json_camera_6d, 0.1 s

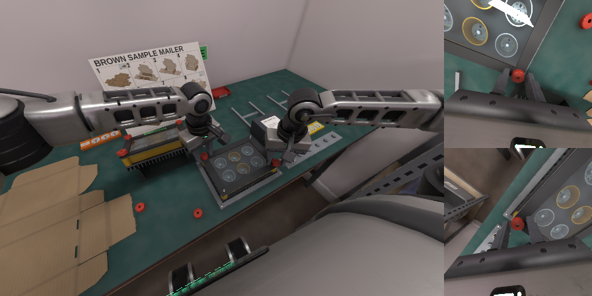R 175 44 480, 0 64 77, -99 -9 8, 35. L -61 24 495, 0 64 77, -77 49 -41, 36. Base. Head -23 50. Camera 463, 0 -64 -77
{"right": {"position": [0.175, 0.044, 0.480], "rotation": [-0.122, 0.760, -0.638, -0.992, -0.094, 0.078], "gripper": 0.035}, "left": {"position": [-0.061, 0.024, 0.495], "rotation": [0.636, 0.592, -0.495, -0.771, 0.487, -0.410], "gripper": 0.036}, "base": [0.000, 0.000, 0.000], "head": [-0.396, 0.871]}

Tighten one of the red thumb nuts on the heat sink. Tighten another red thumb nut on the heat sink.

{"right": {"position": [0.175, 0.043, 0.480], "rotation": [-0.009, 0.766, -0.643, -1.000, -0.007, 0.005], "gripper": 0.014}, "left": {"position": [-0.061, 0.024, 0.495], "rotation": [0.719, 0.533, -0.445, -0.694, 0.550, -0.463], "gripper": 0.015}, "base": [0.000, 0.000, 0.000], "head": [-0.395, 0.871]}
